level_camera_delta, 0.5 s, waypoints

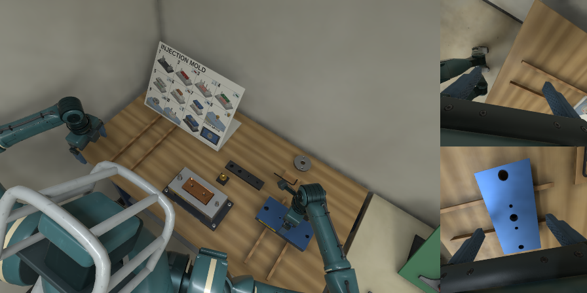R 312 943 304, 0 100 0, 58 0 81, 110. L -383 879 520, 0 100 1, 37 0 93, 110. Base. Camera 1042, 6 85 52, 100 -7 0

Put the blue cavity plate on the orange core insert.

R500564500 L500500500 B500500500
